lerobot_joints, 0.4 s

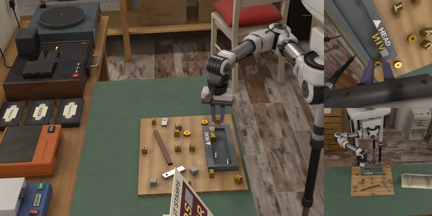R joints 98 93 -82 133 -83 94 -25, 534 -183 84, -1 -1 -100, 87 -50 0, 20. Torso joints 628. Base. Camera 1080 1266 1150, -19 -81 -55, -96 26 -5
{"j1.pos": 98.4, "j2.pos": 92.6, "j3.pos": -82.3, "j4.pos": 133.5, "j5.pos": -83.0, "j6.pos": 94.3, "j7.pos": -24.7, "grip.pos": 18, "t1.pos": 628.2, "forward.pos": 0.0, "left.pos": 0.0, "turn_left.pos": 0.0}

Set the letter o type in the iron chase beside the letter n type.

{"j1.pos": 86.1, "j2.pos": 93.0, "j3.pos": -82.5, "j4.pos": 132.4, "j5.pos": -82.6, "j6.pos": 93.6, "j7.pos": -29.0, "grip.pos": 0, "t1.pos": 622.1, "forward.pos": -0.1, "left.pos": 0.1, "turn_left.pos": 0.0}
